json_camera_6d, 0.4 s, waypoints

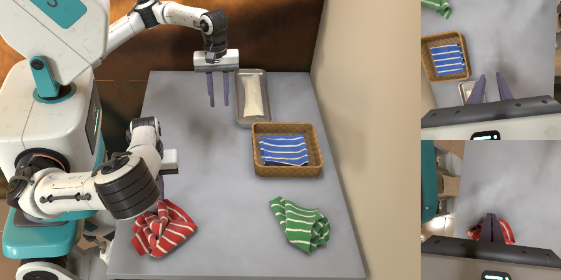R -142 154 1135, 3 68 73, 100 -7 1, 2. L 28 -119 1273, 7 78 62, -100 5 6, 31. Base. Camera 938, 0 -73 -68
{"right": {"position": [-0.142, 0.154, 1.135], "rotation": [-0.058, -0.731, 0.680, 0.998, -0.066, 0.015], "gripper": 0.002}, "left": {"position": [0.028, -0.119, 1.273], "rotation": [-0.013, 0.623, -0.782, -0.997, 0.049, 0.056], "gripper": 0.031}, "base": [0.000, 0.000, 0.000]}

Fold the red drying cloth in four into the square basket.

{"right": {"position": [-0.126, 0.116, 1.104], "rotation": [-0.063, -0.789, 0.611, 0.995, -0.096, -0.021], "gripper": 0.001}, "left": {"position": [0.022, -0.124, 1.275], "rotation": [-0.012, 0.538, -0.843, -0.998, 0.042, 0.042], "gripper": 0.031}, "base": [0.000, 0.000, 0.000]}
